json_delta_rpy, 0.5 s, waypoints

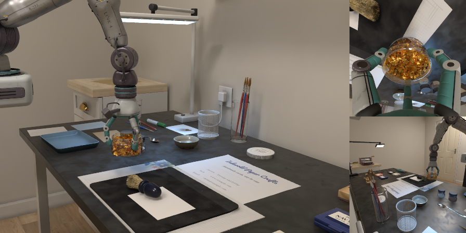R 346 -228 95, 1 0 -100, -2 100 0, 79, tips 0 -47 123, 39 23 123, -39 23 123. Camera -82 -1136 397, 53 82 -22, 84 -54 1

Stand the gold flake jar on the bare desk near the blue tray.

{"arm": {"position": {"x": -47.8, "y": 108.4, "z": -1.2}, "rotation": {"roll": 0.4, "pitch": 0.2, "yaw": 12.0}, "grip": 0.54, "thumb": {"thumb_x": 0.0, "thumb_y": 10.7, "thumb_z": -0.8}, "index": {"index_x": -13.9, "index_y": -7.9, "index_z": -1.9}, "middle": {"middle_x": 14.8, "middle_y": -7.9, "middle_z": -1.9}}}
